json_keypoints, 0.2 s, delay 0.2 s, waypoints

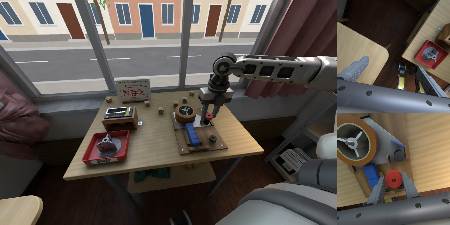R 377 -350 105, 1 0 -100, -30 -95 0, 37. L 480 302 272, 0 0 -100, 0 -100 0, 110. Base. Head -25 40. Camera 117 -36 425, 70 -32 -64, -42 -91 0
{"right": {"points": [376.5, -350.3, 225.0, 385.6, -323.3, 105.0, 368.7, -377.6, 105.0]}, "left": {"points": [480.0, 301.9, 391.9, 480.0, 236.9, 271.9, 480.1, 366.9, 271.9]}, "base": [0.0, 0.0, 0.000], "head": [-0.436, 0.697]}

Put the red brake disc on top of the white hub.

{"right": {"points": [461.0, -316.6, 233.9, 468.5, -294.3, 113.9, 454.5, -339.2, 113.9]}, "left": {"points": [479.7, 302.7, 391.9, 479.6, 237.6, 272.0, 479.7, 367.6, 271.9]}, "base": [0.2, 0.0, 0.000], "head": [-0.428, 0.698]}
